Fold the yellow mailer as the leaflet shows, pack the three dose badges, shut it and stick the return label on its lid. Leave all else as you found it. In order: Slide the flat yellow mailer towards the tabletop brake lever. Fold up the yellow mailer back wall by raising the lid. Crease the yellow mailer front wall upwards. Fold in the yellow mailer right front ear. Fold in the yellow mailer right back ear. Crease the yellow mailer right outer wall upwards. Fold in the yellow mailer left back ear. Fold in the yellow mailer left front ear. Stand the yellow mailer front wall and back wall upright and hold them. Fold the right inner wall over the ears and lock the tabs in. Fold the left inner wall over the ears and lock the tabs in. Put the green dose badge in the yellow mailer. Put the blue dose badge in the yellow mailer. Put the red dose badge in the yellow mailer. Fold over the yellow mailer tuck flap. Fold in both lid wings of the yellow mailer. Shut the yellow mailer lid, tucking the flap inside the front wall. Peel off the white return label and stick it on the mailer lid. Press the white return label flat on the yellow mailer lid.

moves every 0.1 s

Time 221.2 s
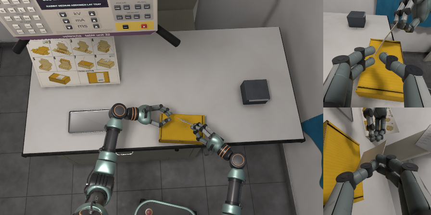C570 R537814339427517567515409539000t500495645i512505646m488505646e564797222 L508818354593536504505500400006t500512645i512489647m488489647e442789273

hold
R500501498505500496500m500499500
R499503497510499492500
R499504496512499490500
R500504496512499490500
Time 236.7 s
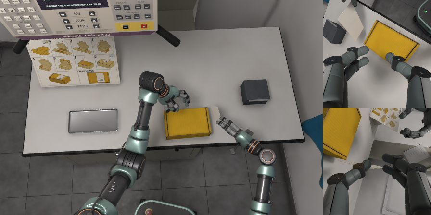C570 R564803342430523568473404504020t500481646i512517647m488518646e588793225 L522791358548587490423536447030t500524645i512477647m488477647e471772291

R475490501 L522476507497507517500
R476491501 L522478507497507516500
R478491501 L520479506498506514500
R482493501 L515484504499505512500
R484494500 L513486504499504511500
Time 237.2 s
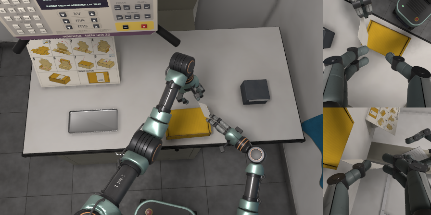C570 R553799343430523568473404504020t500481646i512517647m488518646e578795226 L532781362521596481411511456030t500524645i512477647m488477647e485746302

R483493500 L509489503499503508500
R479491501 L504494500
R476490501
R475490501
R480492500
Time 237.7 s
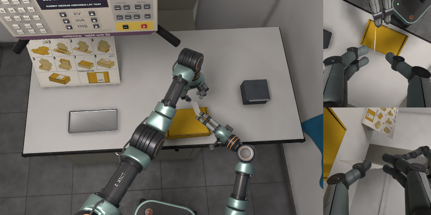C570 R542795344430523568473404504020t500481646i512517647m488518646e567796228 L534779363516597480410506457030t500524645i512477647m488477647e488735304

R490496499t500501499
R497498499
hold
hold
hold
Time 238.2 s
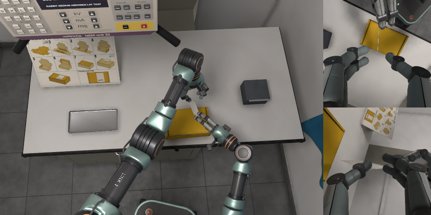C570 R540795344430523568473404504019t500482645i512517647m488518646e564796228 L534779363516597480410506457030t500524645i512477647m488477647e488735304

Rt500499501
R499498499 L497498497
hold
hold
R499499498 L499499498
